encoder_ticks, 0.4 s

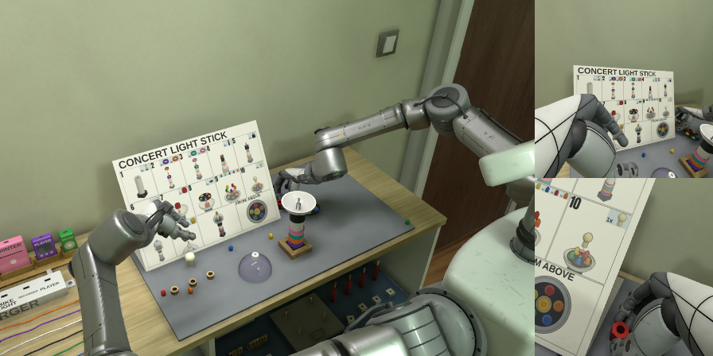R joints 90 40 -107 73 -117 29 -91, 770 -79 29, 9 30 -95, 99 -9 6, 19, tips 16 32 134, 26 68 135, 7 67 135, -11 43 71. L joints 36 81 -32 91 -55 50 -172, 608 322 246, -11 -69 -71, -99 16 0, 13, tips 15 -30 134, 16 -71 135, 7 -47 80, -11 -43 71. Torso joints 645. Base. Camera -137 686 986, 64 -50 -59, -60 -80 3
3075,2505,833,2879,719,2373,1011,19,16,32,134,26,68,135,7,67,135,-11,43,71,2453,2972,1688,3086,1424,2618,92,13,15,-30,134,16,-71,135,7,-47,80,-11,-43,71,645,0,0,2048

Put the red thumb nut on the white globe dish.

3100,2525,830,2869,816,2362,908,2,17,49,129,24,59,132,6,59,132,-11,43,66,2453,2972,1688,3086,1424,2618,92,13,15,-30,134,16,-71,135,7,-47,80,-11,-43,71,645,0,0,2048
